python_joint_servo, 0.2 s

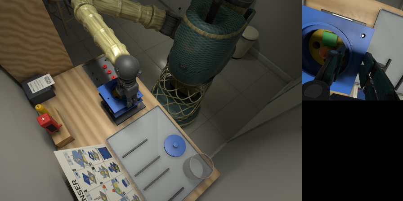R joints 120 38 80 111 115 90 -93, 634 -70 165, 0 0 -100, 26 96 0, 39. Torso joints 473. Camera 916 192 879, -42 -22 -88, -60 80 9
arm.servo_j([2.087, 0.664, 1.405, 1.939, 2.004, 1.577, -1.632])
arm.gripper.move(0.039)
torso.move(0.473)

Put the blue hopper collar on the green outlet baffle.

arm.servo_j([2.085, 0.659, 1.400, 1.940, 1.999, 1.577, -1.634])
arm.gripper.move(0.000)
